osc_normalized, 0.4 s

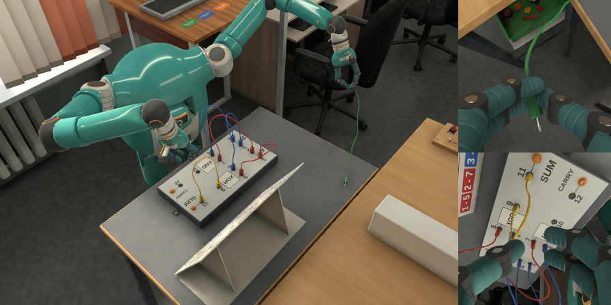R 452 -80 264, -16 27 -95, -70 -70 -9, 17, tips 0 -18 145, 12 17 147, -12 16 146. L 358 654 183, 44 9 -89, -23 -95 -21, 0, tips 0 8 145, 12 0 143, -12 -12 147. Base. Camera 1263 -318 1109, -63 30 -71, 48 88 -5

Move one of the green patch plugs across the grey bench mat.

[0.000, 0.000, 0.000, 0.000, 0.000, 0.000, 0.73, 0.000, 0.000, 0.000, 0.000, 0.000, 0.000, 0.000, 0.000, 0.000, 0.265, -0.154, 0.003, 0.001, -0.004, -0.087, 1.00, 0.000, 0.000, 0.000, 0.000, 0.000, 0.000, 0.000, 0.000, 0.000, -0.046, 0.030, 0.084]
